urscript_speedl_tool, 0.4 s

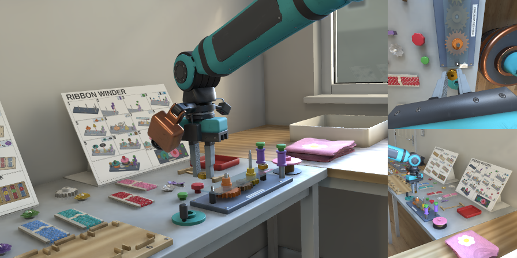R 8 226 873, 0 100 0, 87 0 -50, 22. Camera 311, -1 15 99, 100 6 0

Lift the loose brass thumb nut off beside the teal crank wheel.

speedl(in_tool([-0.034, -0.051, 0.027, 0.00, 0.01, 1.63]), a=5)
rq_move(255)
